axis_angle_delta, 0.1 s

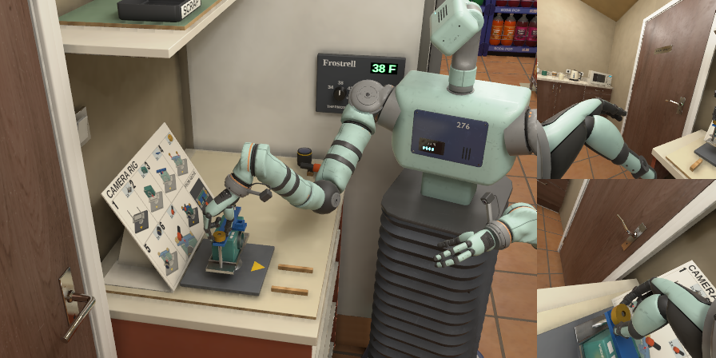R 580 -393 160, 0 0 -100, 75 -66 0, 13, tips 6 22 105, 17 57 105, 5 38 60. L 434 88 183, 26 -86 -45, -95 -16 -25, 81, tips 13 10 103, 18 -89 104, 3 -89 105. Base. Camera 1554 294 952, -76 -43 -48, -49 87 -1

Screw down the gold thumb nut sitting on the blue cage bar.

right position: 0.0 0.0 0.0; rotation: -0.17 0.41 -0.89 0.1; gripper: 0.0; thumb: 0.9 0.9 -0.2; index: -0.4 -0.8 -0.2; middle: 0.0 0.0 -0.1
left position: 0.0 0.0 0.0; rotation: 0.55 -0.83 -0.01 0.1
base: 0.0 0.0 0.0
